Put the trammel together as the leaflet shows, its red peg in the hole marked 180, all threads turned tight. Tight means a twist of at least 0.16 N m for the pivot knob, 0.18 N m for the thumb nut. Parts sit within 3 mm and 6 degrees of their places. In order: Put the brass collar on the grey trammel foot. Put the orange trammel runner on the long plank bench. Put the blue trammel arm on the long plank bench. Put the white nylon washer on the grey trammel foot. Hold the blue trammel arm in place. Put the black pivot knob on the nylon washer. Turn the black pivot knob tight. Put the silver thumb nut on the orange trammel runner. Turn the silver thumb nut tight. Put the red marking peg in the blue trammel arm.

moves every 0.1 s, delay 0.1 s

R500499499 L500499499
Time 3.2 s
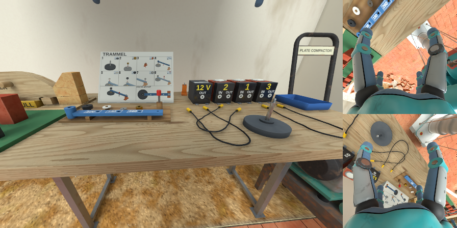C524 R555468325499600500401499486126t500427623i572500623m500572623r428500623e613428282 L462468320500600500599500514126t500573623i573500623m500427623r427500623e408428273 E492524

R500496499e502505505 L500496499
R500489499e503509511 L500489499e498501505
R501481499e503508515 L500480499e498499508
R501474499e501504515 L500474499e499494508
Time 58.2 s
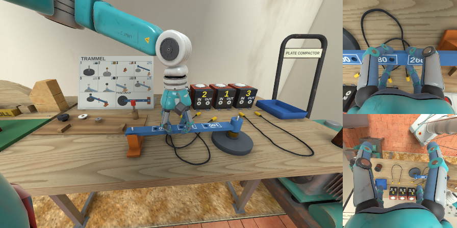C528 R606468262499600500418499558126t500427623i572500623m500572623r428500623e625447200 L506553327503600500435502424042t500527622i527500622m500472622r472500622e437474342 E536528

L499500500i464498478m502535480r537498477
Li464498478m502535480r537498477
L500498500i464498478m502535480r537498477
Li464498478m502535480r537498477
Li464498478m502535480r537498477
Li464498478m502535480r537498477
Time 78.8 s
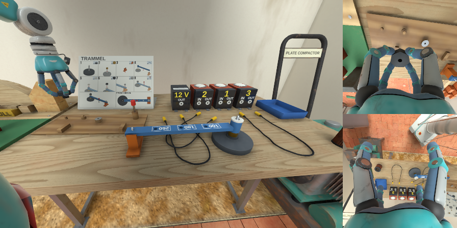C528 R606468262499600500418499558126t500427623i572500623m500572623r428500623e625447200 L403532360500600500559500581035t500524622i524500623m500476623r476500623e375447300 E536528

L555479489500486500500
L556481489500482500500
L556482489500479500500
L556483489500477500500
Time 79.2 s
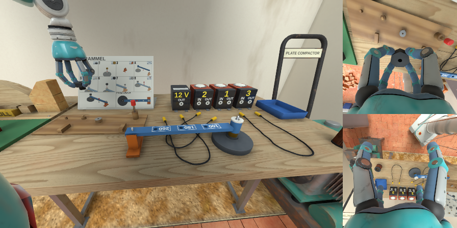C528 R606468262499600500418499558126t500427623i572500623m500572623r428500623e625447200 L427523356500600500540500592035t500524622i524500623m500476623r476500623e379449306 E536528

L556484489500476499500
L557485489500475499500
L557486489500475500500
L557487488500476500500e535504533
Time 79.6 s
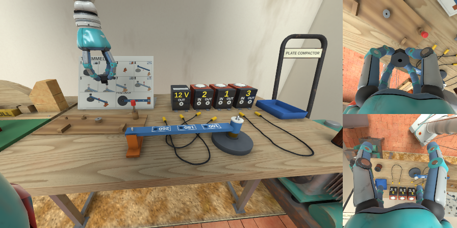C528 R606468262499600500418499558126t500427623i572500623m500572623r428500623e625447200 L451517351500600500506500600035t500524622i524500623m500476623r476500623e389453319 E536528

L557487488500476499500
L557486489500475499500
L557487488500475499500
L557487489500476499500
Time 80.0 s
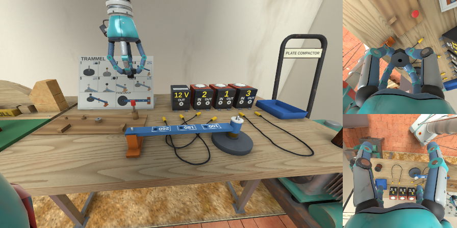C528 R606468262499600500418499558126t500427623i572500623m500572623r428500623e625447200 L476512346500600500471500596035t500524622i524500623m500476623r476500623e407454332 E536528

L558487488500476500500
L558487488500476500500e556496515
L558489488500476499500e557492509
L558490488500476499500e557495505
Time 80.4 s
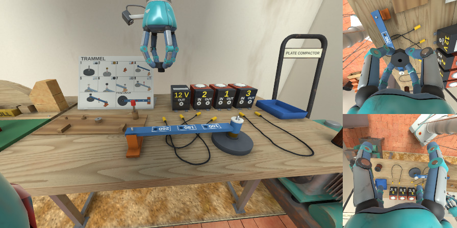C528 R606468262499600500418499558126t500427623i572500623m500572623r428500623e625447200 L501507341500600500440500580035t500524622i524500623m500476623r476500623e431452339 E536528

L558493487500476499500
L558498488500477500500
L557504488500479500500
L557510488500482499500
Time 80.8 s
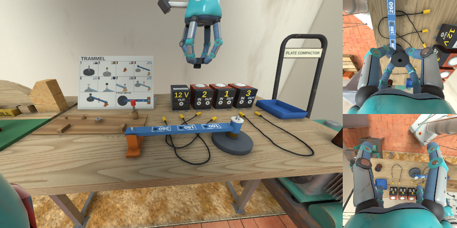C528 R606468262499600500418499558126t500427623i572500623m500572623r428500623e625447200 L526505336500600499416500555035t500524622i524500623m500476623r476500623e456452338 E536528

L555518490500487499500t500490495i484500493m499516493r516500493
L550526491500491500500t500489496i483500493m499517493r517500493
L540534492501495500500t500488494i481500491m499519491r519500491
L528538495t500487495i480500491m499520491r520500491
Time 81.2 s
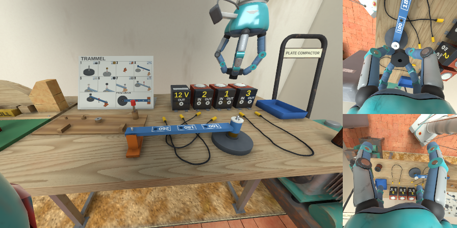C528 R606468262499600500418499558126t500427623i572500623m500572623r428500623e625447200 L549515332499600499408500539034t500524622i523500623m500476623r476500622e478459332 E536528

L514533497m499520491
L504524499500500499500m499520491
L500511500
hold
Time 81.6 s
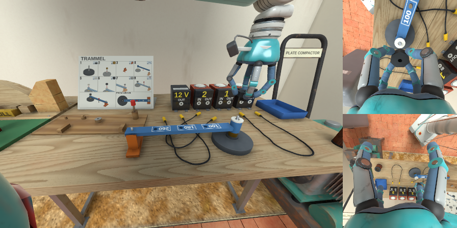C528 R606468262499600500418499558126t500427623i572500623m500572623r428500623e625447200 L555528332500600500408500538034t500524622i523500622m500477623r476500622e482466330 E536528

hold
hold
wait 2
L499498498
hold
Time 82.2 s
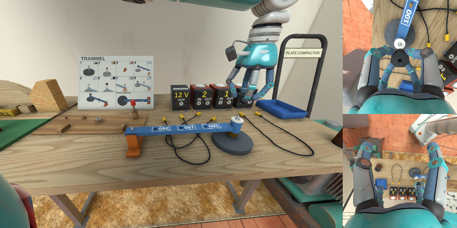C528 R606468262499600500418499558126t500427623i572500623m500572623r428500623e625447200 L555528332500600500408500538034t500524622i523500622m500477623r476500622e482466330 E536528

hold
hold
L500503499
L500509499
L499515499
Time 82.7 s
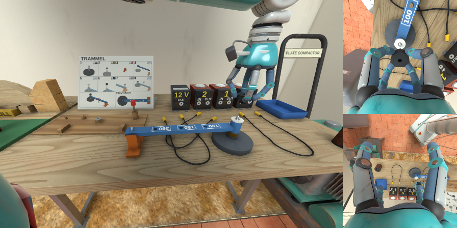C528 R606468262499600500418499558126t500427623i572500623m500572623r428500623e625447200 L555529331500600500408500538034t500524622i523500622m500477623r476500622e482467330 E536528

L499518499
L499517499
L500512499t500487494m499520491
L499506499m499520491
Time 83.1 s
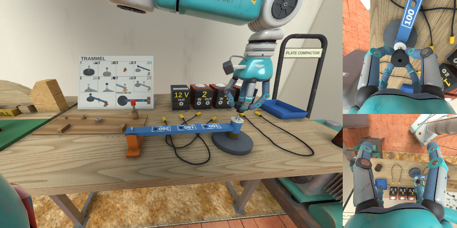C528 R606468262499600500418499558126t500427623i572500623m500572623r428500623e625447200 L555537331500600500408500539034t500524622i523500622m500477623r476500622e483470330 E536528

Lm499520491
L499498500m499520491
Lm499520491
Lm499520491
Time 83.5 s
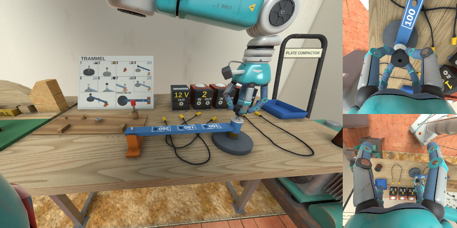C528 R606468262499600500418499558126t500427623i572500623m500572623r428500623e625447200 L555538331500600500408500539034t500524622i523500622m500477623r476500622e482471330 E536528

L500499499m499520491
L500501500m499520491
L500502500m499520491
L499501500m499520491
L499501499m499520491
L499501499m498520491
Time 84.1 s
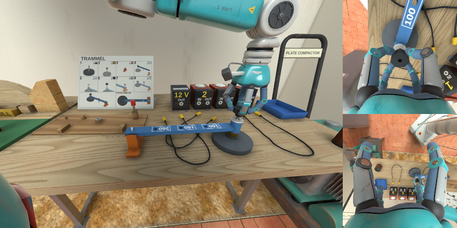C528 R606468262499600500418499558126t500427623i572500623m500572623r428500623e625447200 L555539331500600500408500539034t500524622i523500622m500477623r476500622e483472330 E536528

L500502499m498520491
L500502499m498520491
L500501499m498520491
L499501499m498520491
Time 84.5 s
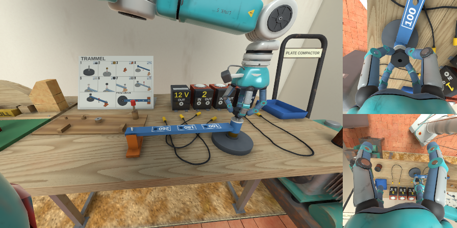C528 R606468262499600500418499558126t500427623i572500623m500572623r428500623e625447200 L555541331500600500408500539034t500524622i523500622m500477623r476500622e483472330 E536528

L499502499m498520491
Lm498520491
L500501500m498520491
L500502500m498520491
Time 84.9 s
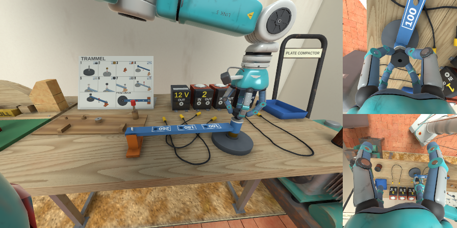C528 R606468262499600500418499558126t500427623i572500623m500572623r428500623e625447200 L555541331500600500408500539034t500524622i523500622m500477623r476500622e483473330 E536528

L500499499m498520491r519500492
Lm498520491
L500499500m498520491
Lm498520491
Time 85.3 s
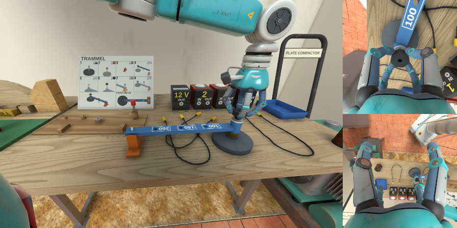C528 R606468262499600500418499558126t500427623i572500623m500572623r428500623e625447200 L555541331500600500408500539034t500524622i523500622m500477623r476500622e483473330 E536528

Lm498520491
Lm498520491
L500499500500502500500m498520491
L500499500500513500500m498520491
L500499500500527500500m498520491
L500499500500542500500m498520491
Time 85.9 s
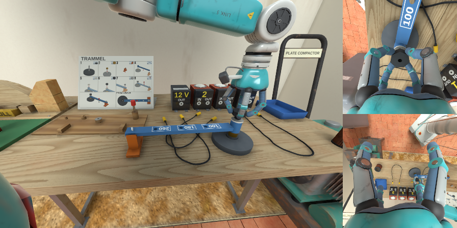C528 R606468262499600500418499558126t500427623i572500623m500572623r428500623e625447200 L555541331500600500417500556034t500524622i523500622m500477623r476500622e483473330 E536528

L500499500500551500500m498520491
L500499500500555500500m498520491
L500499500500556500500m498520491
L500499500500556499500m498520491
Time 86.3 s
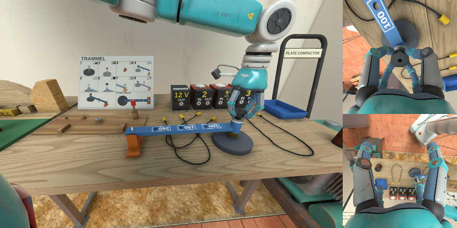C528 R606468262499600500418499558126t500427623i572500623m500572623r428500623e625447200 L555541331500600500479500598034t500524622i523500622m500477623r476500622e483474330 E536528

L500499500500557499500m498520491
L500498500500557500500m498520491
L500498500500556500500m498520491
L500499499500556500500m498520491
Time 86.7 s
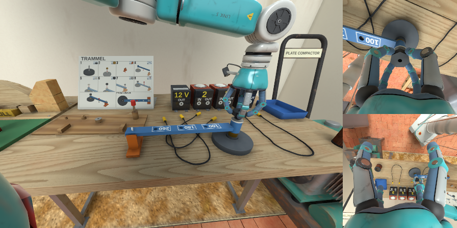C528 R606468262499600500418499558126t500427623i572500623m500572623r428500623e625447200 L555541331500600500558501582034t500524622i523500622m500476623r476500622e483474330 E536528

L500498499500555499500m498520491
L500498499500555499500m498520491
L500498499500555499500m498520491
L500498499500556500500m498520491
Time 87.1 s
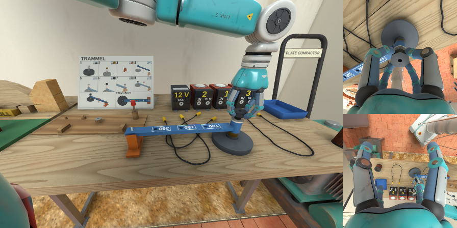C528 R606468262499600500418499558126t500427623i572500623m500572623r428500623e625447200 L555541331500600500599500515034t500524622i523500622m500476623r476500622e482475330 E536528

L500498499500556500500m498520491
L500498499500556500500m498520491
L500498499500556499500m498520491
L500498499500555499500m498520491
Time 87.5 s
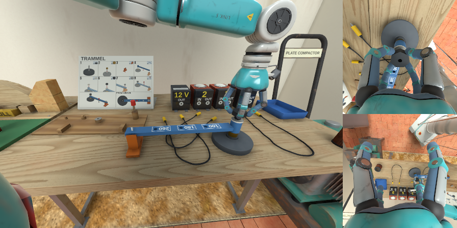C528 R606468262499600500418499558126t500427623i572500623m500572623r428500623e625447200 L555541331500600500578500438034t500524622i523500622m500476623r476500623e482475330 E536528

L500498499500555500500m498520491
L500498499500555500500m498520491
L500498499500556500500m498520491
L499498499500556500500m498520491
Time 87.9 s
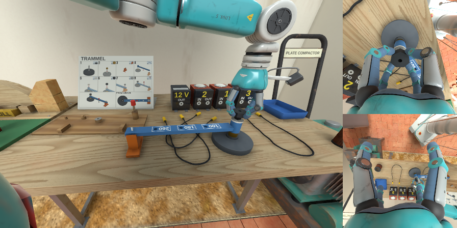C528 R606468262499600500418499558126t500427623i572500623m500572623r428500623e625447200 L555541331500600500509500400034t500524622i523500622m500477623r476500623e482476330 E536528

L499498499500556500500m498520491
L499498500500555500500m498520491
L499498500500556500500m498520491
L499498500500556500500m498520491
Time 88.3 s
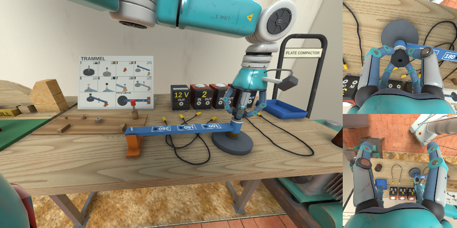C528 R606468262499600500418499558126t500427623i572500623m500572623r428500623e625447200 L555541331500600500433500426034t500524622i523500622m500477623r476500623e482476330 E536528

L500498500500553500500m498520491
L500498500500544500500m498520491
L499498500500533500500m498520491
L499498500500519500500m498520491
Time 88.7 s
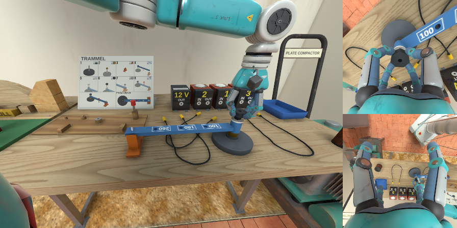C528 R606468262499600500418499558126t500427623i572500623m500572623r428500623e625447200 L555541331500600500402500481034t500524622i523500622m500477623r476500623e482476330 E536528

Lm498520491
Lm498520491
Lm498520491
Lt500490496i485500493m498515494r515500494
L500498500500498500500t500496498i495500498m499505498r505500498
L500498500500495500500t500501500i501500500m500499500r499500500
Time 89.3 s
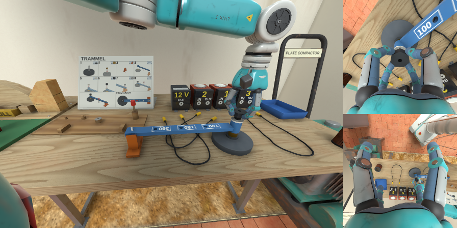C528 R606468262499600500418499558126t500427623i572500623m500572623r428500623e625447200 L555541331500600500401500487034t500524622i524500623m500476623r476500623e482476330 E536528

L499499500500492500500t500502500i502500500m500498500r498500500
L499499499500488500500t500503500i503500500m500497500r497500500
L500499499500478500500t500504500i503500500m500496500r496500500
L500499499500467500500t500504500i505500500m500494500r494500500
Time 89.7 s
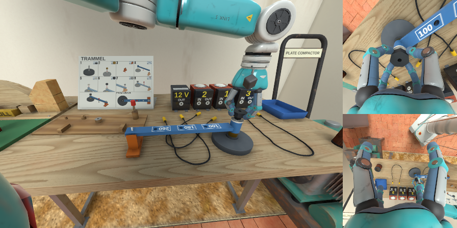C528 R606468262499600500418499558126t500427623i572500623m500572623r428500623e625447200 L555541331500600500404500472040t500527622i527500623m500474623r473500623e482476330 E536528

L499499499500457500500t500503500
L499499499500451500500t500502500
L499499499500448500500i502500500
L500498499500447500500
